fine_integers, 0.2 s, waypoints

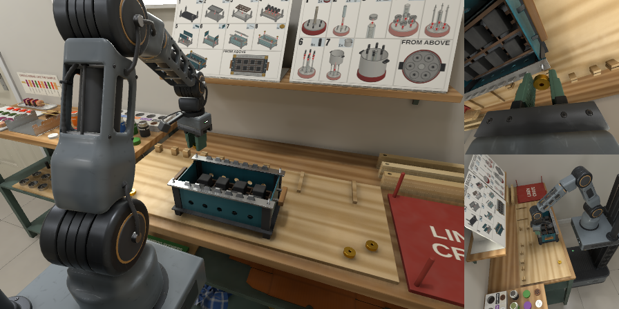R 488 68 178, 0 0 -100, 25 97 0, 27. Base. Camera -120 -298 560, 79 32 -52, 36 -93 -3
48845,6842,17761,3934,31121,-51,2679,0,0,0

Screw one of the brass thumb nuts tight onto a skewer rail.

48447,7146,17454,3908,31143,-16,1573,2,0,5
